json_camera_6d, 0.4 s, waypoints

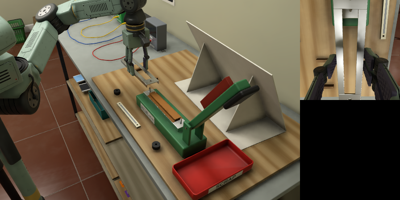R -45 -125 986, 4 81 59, -88 31 -37, 50. Camera 638, -3 -79 -61
{"arm": {"position": [-0.045, -0.125, 0.986], "rotation": [0.477, 0.501, -0.722, -0.878, 0.305, -0.368], "gripper": 0.050}}

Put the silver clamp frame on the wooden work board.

{"arm": {"position": [-0.076, -0.117, 1.073], "rotation": [0.484, 0.524, -0.701, -0.874, 0.314, -0.370], "gripper": 0.044}}
